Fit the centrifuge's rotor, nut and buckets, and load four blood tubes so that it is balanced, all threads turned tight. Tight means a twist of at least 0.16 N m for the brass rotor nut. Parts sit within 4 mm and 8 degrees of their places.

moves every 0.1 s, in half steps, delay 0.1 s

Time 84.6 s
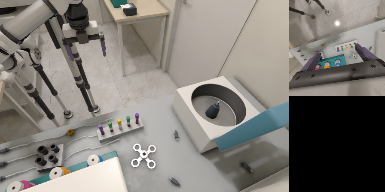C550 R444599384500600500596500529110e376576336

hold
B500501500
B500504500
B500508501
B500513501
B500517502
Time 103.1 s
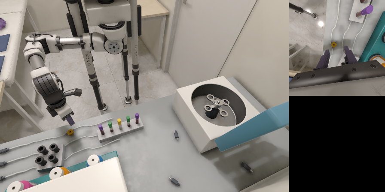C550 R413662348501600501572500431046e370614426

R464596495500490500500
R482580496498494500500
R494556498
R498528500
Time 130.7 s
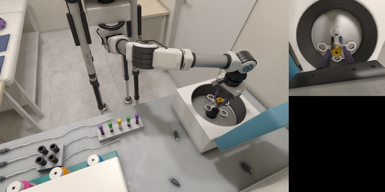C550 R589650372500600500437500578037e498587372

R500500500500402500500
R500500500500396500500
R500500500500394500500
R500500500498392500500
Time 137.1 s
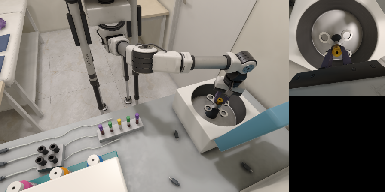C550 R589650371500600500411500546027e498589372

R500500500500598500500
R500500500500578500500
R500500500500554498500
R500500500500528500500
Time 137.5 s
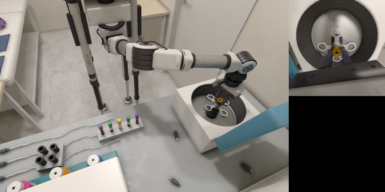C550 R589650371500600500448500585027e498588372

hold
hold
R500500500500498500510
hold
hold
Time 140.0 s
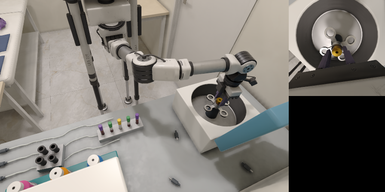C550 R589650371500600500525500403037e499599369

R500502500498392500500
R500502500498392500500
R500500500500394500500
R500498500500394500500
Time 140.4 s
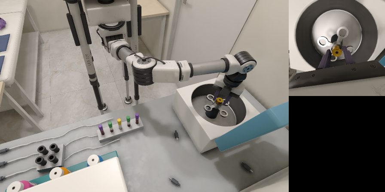C550 R589650372500600500591500458037e499601368

R500500500500394500500
R500500500500394500500
R500500500500410500500
R500500500498434500500
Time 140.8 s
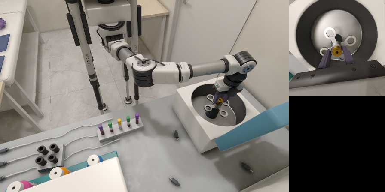C550 R589650372500600500597500524037e499603368

R500500500498462500500
hold
hold
R500500500500500502481
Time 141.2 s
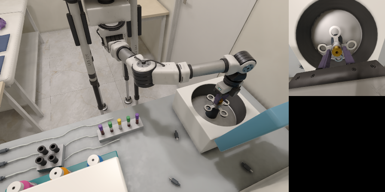C550 R589650372500600500589500546037e499603368

hold
hold
hold
hold
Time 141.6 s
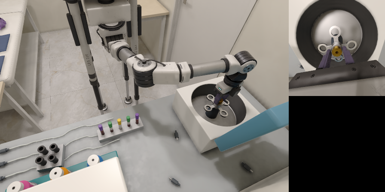C550 R589650372500600500589501546029e499603368

hold
hold
R500500500500518498500
R500500500500542498500
R500500500500572500500
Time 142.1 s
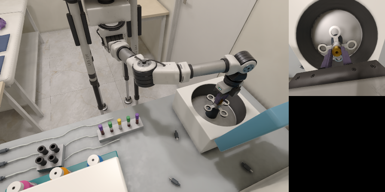C550 R589650372500600500591500542027e499603368

R500500500500596500500
R500500500500610498500
R500500500500612498500
R500500500500612498500
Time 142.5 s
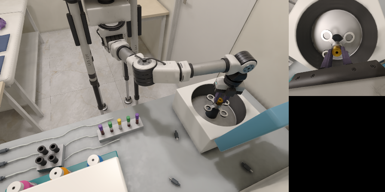C550 R589650372499600500598501479027e499601368

R500500500500612498500
R500500500500614498500
R500500500500614498500
R500500500500612498500
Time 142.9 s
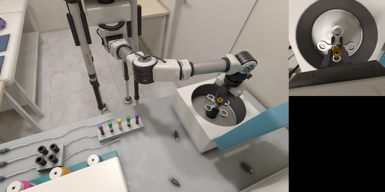C550 R589650372499600500550501414027e499599369

R500500500500612498500
R500500500500612498500
R500500500500612498500
R500500500500612498500
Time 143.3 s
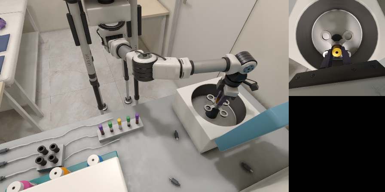C550 R589650372499600501471500404027e499597369

R500500500500612498500e498492500
R500500500500594500500
R500500500500572500500
R500500500500550498500
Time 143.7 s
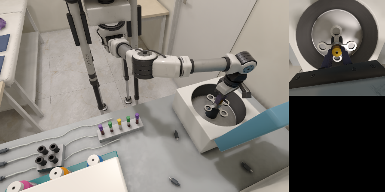C550 R589650371500600501412500452027e499595370

R500500500500536500500
R500500500500530500500
R500500500500530498500
R500500500500528500500
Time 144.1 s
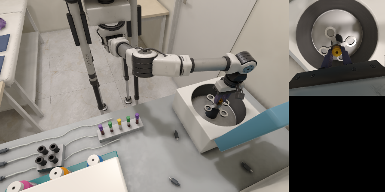C550 R589650371500600501401500484027e498593370

R500500500500528500500
R500500500500530500500
R500500500500530500500
R500500500500520500500
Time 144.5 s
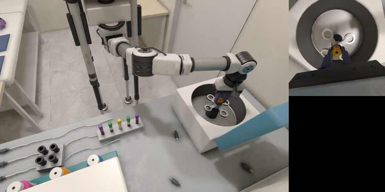C550 R589650371500600501400500502027e498592370

hold
hold
R500500500500502500512
hold
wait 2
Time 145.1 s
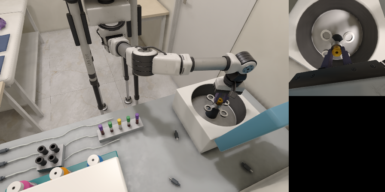C550 R589650371500600501400500510027e498592370

hold
hold
hold
hold
R500484500
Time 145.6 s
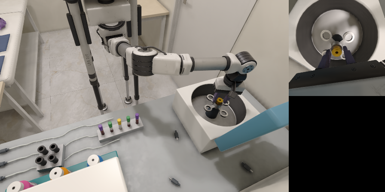C550 R589651371500600501401500510039e498592370

R498468500
R484470498498498500500
R466482493498496500505
R438492484500492500500
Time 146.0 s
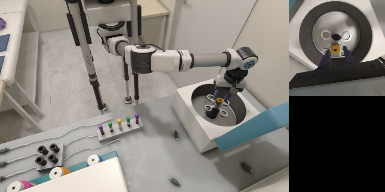C550 R585645371500600500400500509039e495589370

R413496476502490500500
R399500473500486500500e399496469
R395500473500484500500e397518467
R393502471500484502500e395522473
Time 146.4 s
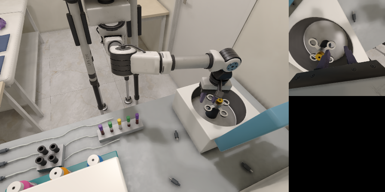C550 R565645365501600500400501499044e475589363

R391500471500484502500e394514483
R391500473500482500500
R393500473502482500500
R393502473502482502500
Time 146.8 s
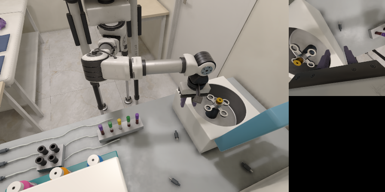C550 R542645359501600500401501487044e451591361

R393500473500482502500
R391500473500482502500
R393500471500482502500
R393502471500480502500
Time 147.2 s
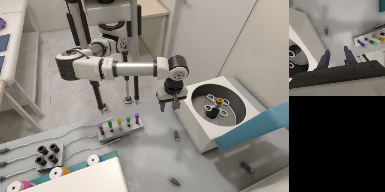C550 R519645353500600500404500474044e430593365

R393500473500480500500e407506538
R393500473500480500500
R393500473500480502500
R393500473500480502500
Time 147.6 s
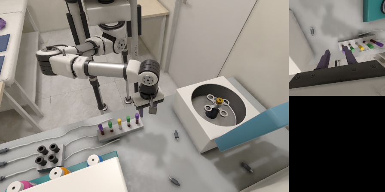C550 R497645347501600500409500459044e410595373

R393500473500482502500
R391500473500482502500
R393500473500480500500
R393500473500480500500
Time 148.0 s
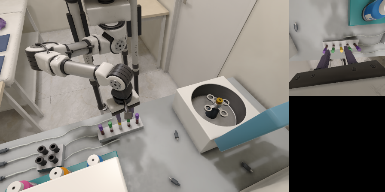C550 R474645341501600500415500447044e395600384

R393500473500480502500e449512553
R393500471500480502500e457504551
R393500471500482502500e461500551
R393500473500482500500e467482555
